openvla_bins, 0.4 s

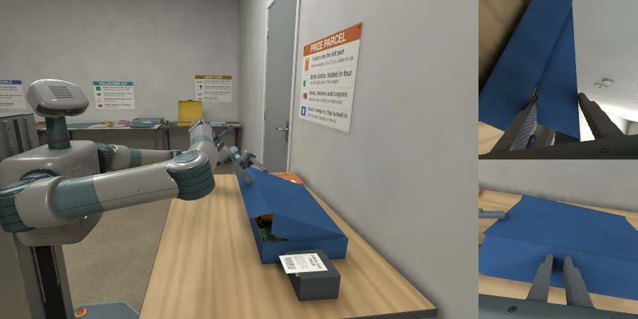R 33 76 1025, 66 69 29, 14 27 -95, 21. L 93 84 1190, 49 42 -76, 48 -86 -17, 74. Base. Camera 1302, 1 -97 -26

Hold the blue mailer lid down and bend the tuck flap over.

136 137 132 128 128 128 41 128 128 128 128 129 128 142 128 128 128
